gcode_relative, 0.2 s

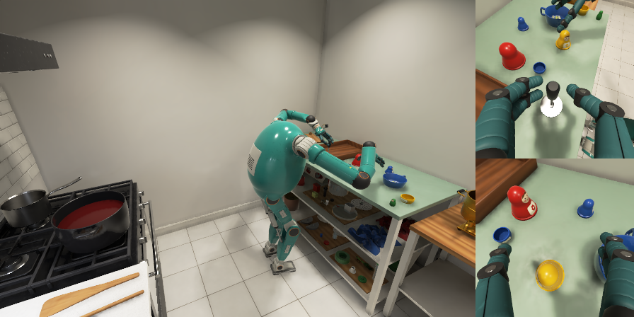R 562 -195 120, 58 44 -69, 61 -80 1, 126, tips 0 -75 146, 12 74 147, -12 74 147. L 415 69 177, 37 -65 -67, -86 -50 1, 34, tips 0 26 146, 12 -25 147, -12 -25 146. Base. Camera -602 -1354 795, 19 89 -40, 97 -22 -4

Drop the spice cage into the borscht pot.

T1 G91 G1 X26.1 Y-51.5 Z-4.6 A0.6 B-0.3 C-11.4 S126.1
T2 G91 G1 X0.0 Y0.0 Z0.0 A0.0 B0.0 C0.0 S34.2
